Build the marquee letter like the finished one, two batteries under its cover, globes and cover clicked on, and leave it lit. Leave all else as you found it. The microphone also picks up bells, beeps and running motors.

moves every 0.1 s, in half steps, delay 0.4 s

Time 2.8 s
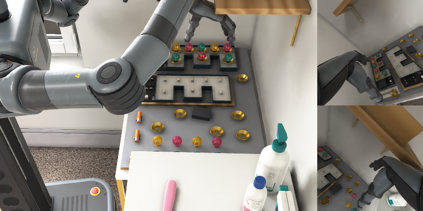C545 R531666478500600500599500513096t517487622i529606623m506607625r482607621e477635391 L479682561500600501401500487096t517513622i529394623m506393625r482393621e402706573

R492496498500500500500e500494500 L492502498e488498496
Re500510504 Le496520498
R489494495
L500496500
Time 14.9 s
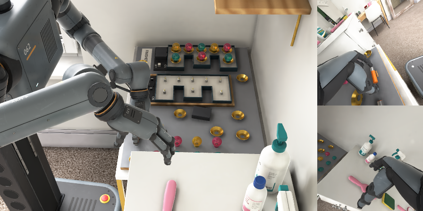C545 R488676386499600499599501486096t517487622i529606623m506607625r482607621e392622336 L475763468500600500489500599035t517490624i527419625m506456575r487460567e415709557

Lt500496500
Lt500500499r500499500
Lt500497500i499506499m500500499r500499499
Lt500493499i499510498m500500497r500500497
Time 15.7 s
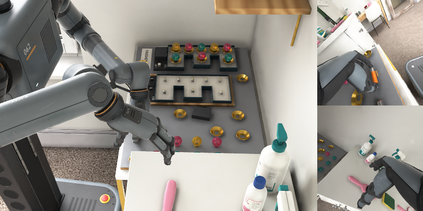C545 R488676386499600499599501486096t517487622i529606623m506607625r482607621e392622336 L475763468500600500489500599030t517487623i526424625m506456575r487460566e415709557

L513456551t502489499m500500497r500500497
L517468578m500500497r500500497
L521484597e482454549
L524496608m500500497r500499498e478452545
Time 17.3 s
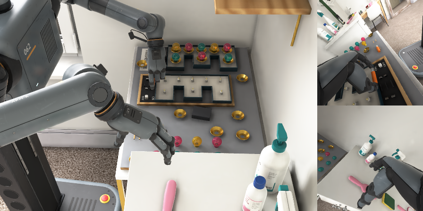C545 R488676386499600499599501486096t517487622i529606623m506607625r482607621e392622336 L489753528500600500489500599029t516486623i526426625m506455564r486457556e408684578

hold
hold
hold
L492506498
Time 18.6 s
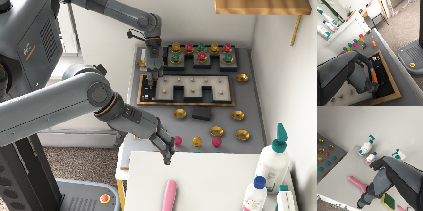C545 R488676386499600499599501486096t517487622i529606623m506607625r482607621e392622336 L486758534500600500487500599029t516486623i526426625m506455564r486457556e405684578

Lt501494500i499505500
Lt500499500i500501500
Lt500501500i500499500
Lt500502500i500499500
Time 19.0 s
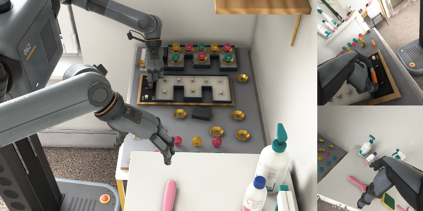C545 R488676386499600499599501486096t517487622i529606623m506607625r482607621e392622336 L486759534500600500487500599029t516486623i526426625m506455564r486457556e405685578

Lt500502500i500498500
Lt500503500i500498500
hold
Lt501500500i500497500m500501503r500501503
L501492503m500501507r500502506
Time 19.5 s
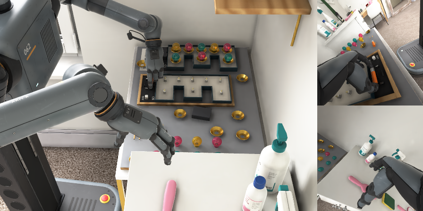C545 R488676386499600499599501486096t517487622i529606623m506607625r482607621e392622336 L486759534500600500487500599032t516488623i526424625m506455564r486457556e405685578

L500478504t500498500m500502507r500503506
L501474516t500498500i500499500m500500506r500502507
L500484531m500500505
L499498538
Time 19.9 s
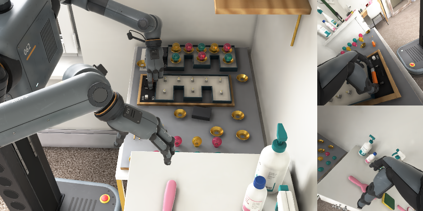C545 R488676386499600499599501486096t517487622i529606623m506607625r482607621e392622336 L486759534500600501487500599035t516490623i526422625m506455564r486457557e405685578

L501508534r500500502
L501514521
L501516507
L499518502
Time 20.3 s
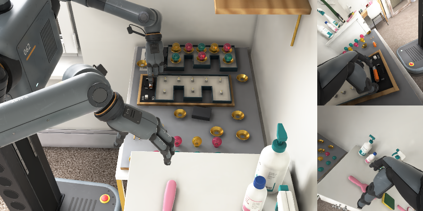C545 R488676386499600500599501486096t517487622i529606623m506607625r482607621e392622336 L486755538500600501487499599033t516488624i527420625m506457573r487460565e404682579

L500520500
L499524502
L498528504i500499500
L499526502
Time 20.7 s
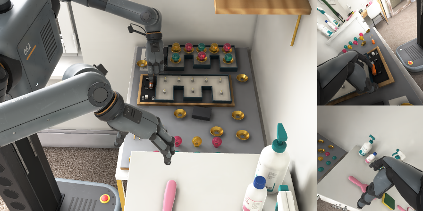C545 R488676386499600499599501486096t517487622i529606623m506607625r482607621e392622336 L487757542500600500487500599033t516488623i527420625m506457574r487460567e404683579

L498526504i500497501
hold
Li500496502
hold
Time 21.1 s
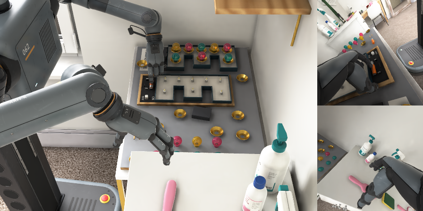C545 R487675386499600500599501486096t517487622i529606623m506607625r482607621e392622336 L487759542501600499487502599032t516488623i526421624m506457574r487460567e404684578

L498516504t500505500i501489501
L498500504i501488501
L497486496i501487501
L498472486i501490500
L494468468i500502500
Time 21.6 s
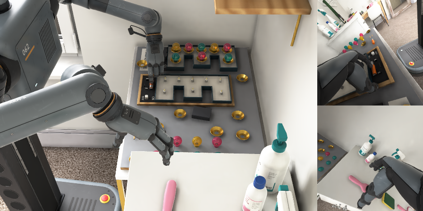C545 R487676386499600500599501486096t517487622i529606623m506607625r482607621e392622336 L487759542501600498488502599032t516488623i526422624m506457574r487460567e405684578

L488476443i499505499
L486488421
L485496405500502500500i500503500
L484498398i500501500
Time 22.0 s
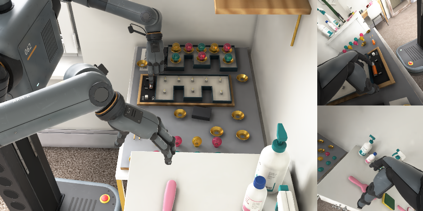C545 R488676386499600499599501486096t517487622i529606623m506607625r482607621e392622336 L487757541500600500487500599043t516492624i528410626m506457574r487460567e403682579

L480500396
L481500399498502499500
L483500404
L486502415
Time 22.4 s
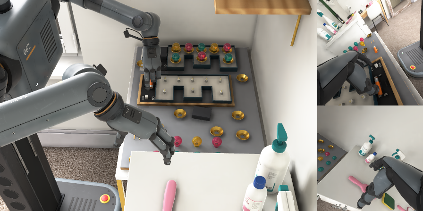C545 R488675386499600499599501486096t517487622i529606623m506607625r482607621e392622336 L484753525500600501488499599041t516493623i527414625m506457574r487460567e404683579

L488506429
L490510448
L492516467
L495516482
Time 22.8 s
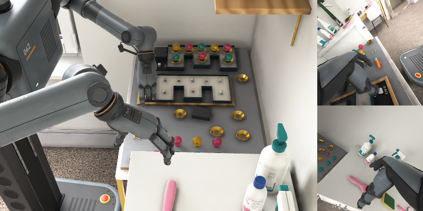C545 R488676386499600499599501486096t517487622i529606623m506607625r482607621e392622336 L480753503500600501489499599041t516493623i527415625m506457574r487460567e407689575

hold
L500502500500502500500
hold
hold
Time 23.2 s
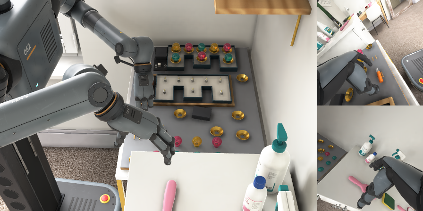C545 R488676386499600499599501486096t517487622i529606623m506607625r482607621e392622336 L477755492500600501489499599041t516493623i527415625m506457574r487460567e410695571

hold
L494516499
L489530499500502500500
L491532500
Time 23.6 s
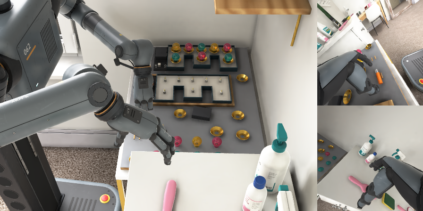C545 R488676386499600499599501486096t517487622i529606623m506607625r482607621e392622336 L477756491500600500490500599041t516493623i527415625m506457574r487460567e410696571

L497526501
L500514500
L500504500
hold
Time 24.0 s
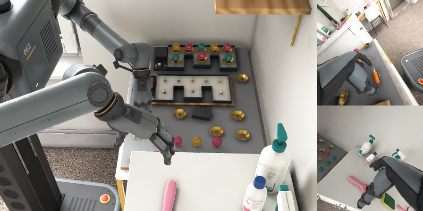C545 R488676386499600499599501486096t517487622i529606623m506607625r482607621e392622336 L476760491500600501490499600041t516493623i527415625m506457574r487460567e409696570

hold
Lt500496500i499506500
Lt500490500i499510500
Lt501498500i500503500
Lt501494500i500506500m500500498r500500498
Lt500499500m500500501r500499500
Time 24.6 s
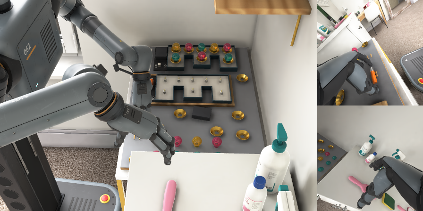C545 R488676386499600499599501486096t517487622i529606623m506607625r482607621e392622336 L476763491500600500490500600041t516493623i527415625m506457574r487460567e409697569

Li500504500m500500501r500500501
Lt500501500i500501500r500500501
Lt501496500i500505499m500500499r500500499
Lt501491499i499509498m500500497r500500497
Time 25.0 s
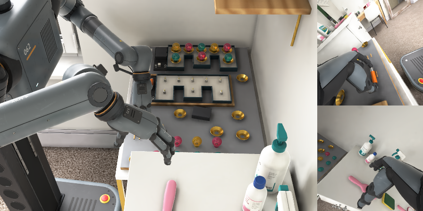C545 R488676386499600499599501486096t517487622i529606623m506607625r482607621e392622336 L476763491500600500490500600032t517488624i526421625m506457574r487460566e409697569

Lt501490499i499510498
L502492501t501488499i499510499m500500497r500500497
L501478503i499510499m500500497r500500497
L504464515m500500497r500500497e495486511
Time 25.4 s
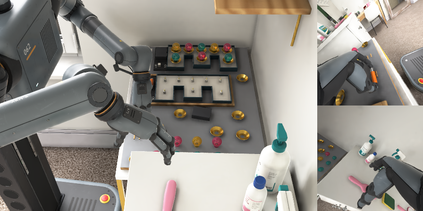C545 R488676386499600499599501486096t517487622i529606623m506607625r482607621e392622336 L476763491500600500490500600030t517487624i526424625m506457575r487460567e409697569

L507458535i499511498m500500497r500500497
L512466557
L517480578500498500500m500500497r500500497
L520492590
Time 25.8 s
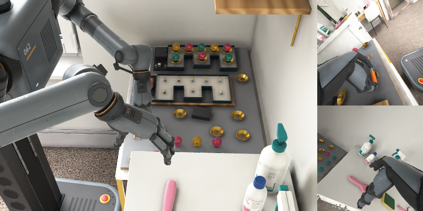C545 R488676386499600499599501486096t517487622i529606623m506607625r482607621e392622336 L476761491500600500491500600028t516485624i526425625m506456571r487460563e409696570

L520498595m500500497r500499498
L520500590
L519500583e489484508
L517500573500498500500m500499498r500499499e491490504
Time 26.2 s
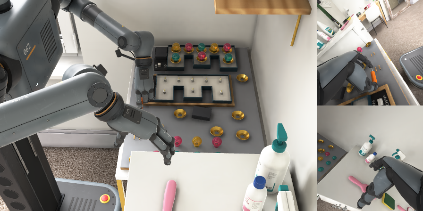C545 R488676386499600500599501486096t517487622i529606623m506607625r482607621e392622336 L478754502500600500490500599028t516485624i526425625m506456568r487460560e407689575

L513500560
L510502547
L508502538
L506500523
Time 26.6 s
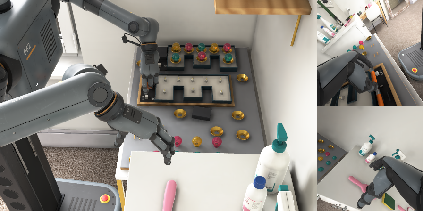C545 R488676386499600499599501486096t517487622i529606623m506607625r482607621e392622336 L483753522500600500490500599028t516485624i526425625m506456565r487459558e404682579

L502498510502500501500
hold
hold
hold
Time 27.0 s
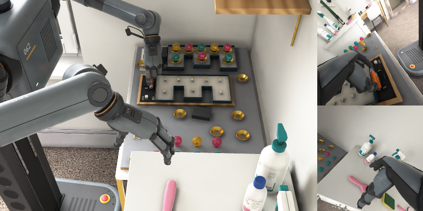C545 R488676386499600499599501486096t517487622i529606623m506607625r482607621e392622336 L485753532500600500489500599028t516485624i526425625m506455563r487458557e404681580

hold
L492506498500498500500
L483512498
L479516498500498500500
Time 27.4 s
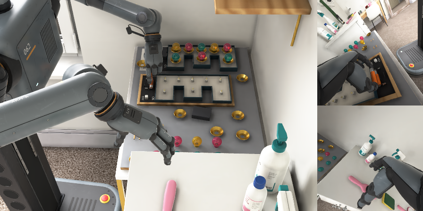C545 R488676386499600499599501486096t517487622i529606623m506607625r482607621e392622336 L485753534500600500489500599028t516485624i526425625m506455563r487458557e404681580

L480518499500498500500
L489518499
L496518500
L500512500
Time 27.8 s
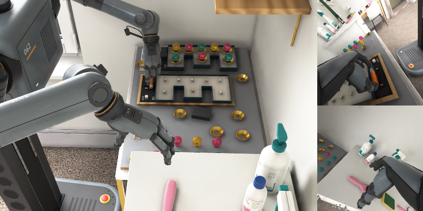C545 R488676386499600499599501486096t517487622i529606623m506607625r482607621e392622336 L483755534500600500488500599028t516485624i526425625m506455563r487458557e403681580

hold
Lt503489499r500499500
hold
Lt502492499i499508499
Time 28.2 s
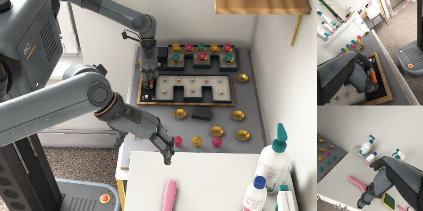C545 R488676386499600499599501486096t517487622i529606623m506607625r482607621e392622336 L481758534500600500487500599028t516485624i526425625m506455563r487458557e401682579

Lt500497500i500503500r500501500
Lt499500500i500499500r500501500
Lt499501500i500499500
Lt499502500i500498500
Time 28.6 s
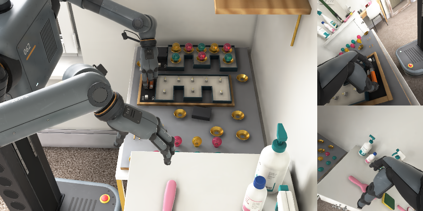C545 R488676386499600499599501486096t517487622i529606623m506607625r482607621e392622336 L481759534500600500487500599028t517485624i526425625m506455563r486457557e401682579

Lt500503500i500498500
Lt500503500i500497500
Lt500502500i500497500m500500501r500500501
L500498500t501500500m500501505r500501505
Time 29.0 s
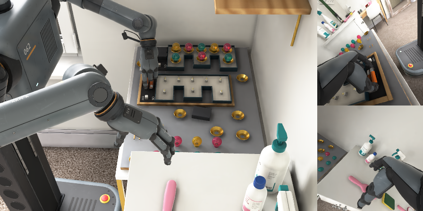C545 R488676386499600499599501486096t517487622i529606623m506607625r482607621e392622336 L481759534500600500487500599031t516487624i526423625m506455563r487458557e401682579

L500486504t501499500m500502507r500502506
L500474509m500501508r500502506
L502478523t500499500m500500506r500501505
L503490535m500499504r500500504
L502504537m500499503
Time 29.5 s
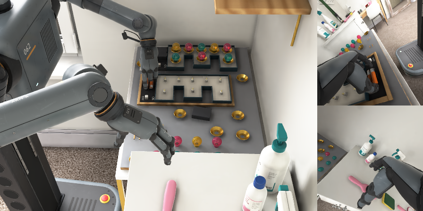C545 R488676386499600499599501486096t517487622i529606623m506607625r482607621e392622336 L481759534500600500487500599035t516490624i527420625m506456565r487458558e401682579

L502512528
L502514514
L500516504
L500518500
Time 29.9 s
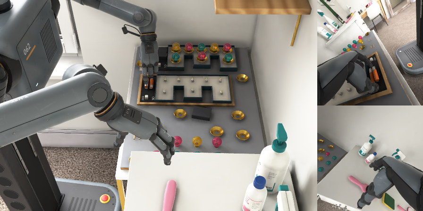C545 R488676386499600499599501486096t517487622i529606623m506607625r482607621e392622336 L482755538500600500487500599034t517489624i527420625m506457573r487460565e400679580

L500522500
L499524502
L499528502i500499500
L498528504
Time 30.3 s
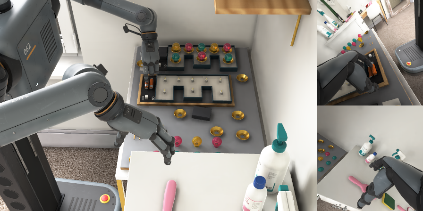C545 R488676386499600499599501486096t517487622i529606623m506607625r482607621e392622336 L482757542500600500487500599034t517489624i527419625m506456575r487460566e400680580

hold
Li500497501
Li500496502
L497522505t500498500i500499502
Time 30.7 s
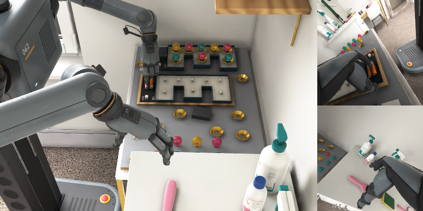C545 R487675386499600500599501486096t517487622i529606623m506607625r482607621e392622336 L482759541500600498487502599033t517489624i526421624m506456575r487460566e401682579

L498508504t500496500i500503501m500500499
L499492502t500492499i499507499m500500497r500500497
L503478495506498501500t500499500i500499500m500501500r500500501
L505468480504496497500t500502500i500497500m500500501r500500501
